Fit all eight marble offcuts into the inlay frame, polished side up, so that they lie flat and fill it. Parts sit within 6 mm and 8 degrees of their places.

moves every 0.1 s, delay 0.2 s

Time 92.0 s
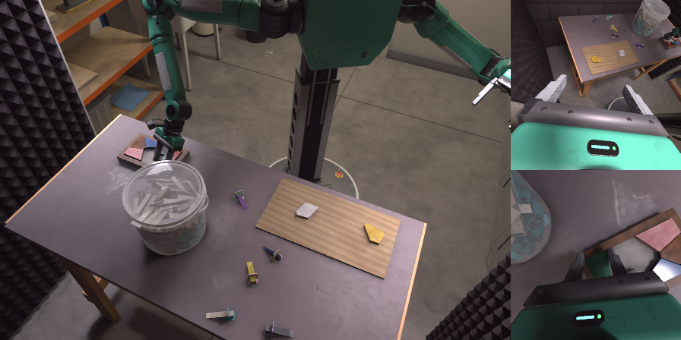C549 R410775489461582459427500569045e415668580 L670695466435563456440494580110e720721559

R503499501
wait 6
R499500501
R498502501500499501500
R498503501
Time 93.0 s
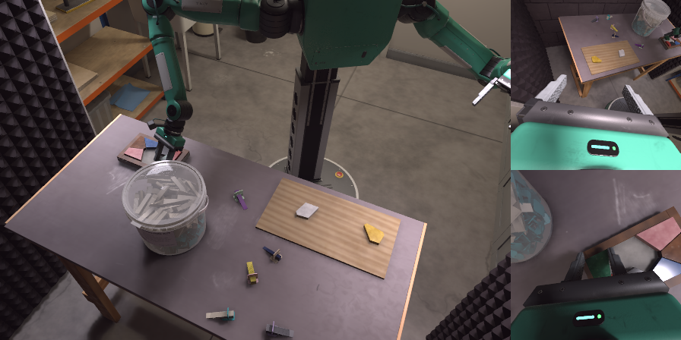C549 R410775489461582459427500569045e415668580 L670695466435563456440494580110e720721559

R499503501
R500504501
R501504502
R501504502
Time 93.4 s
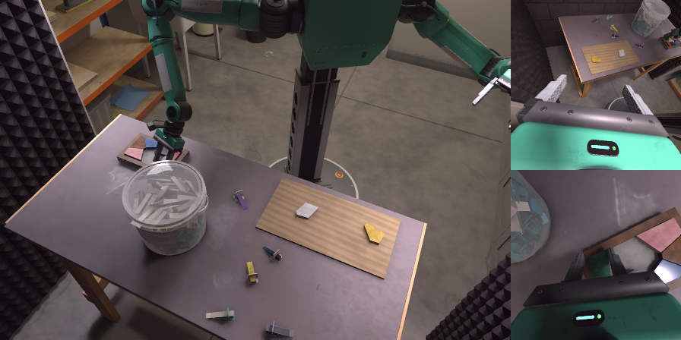C549 R410777489461582459427499568045e415669578 L670695466435563456440494580110e720721559

R501504502
R501504501
R500503501
R500502501
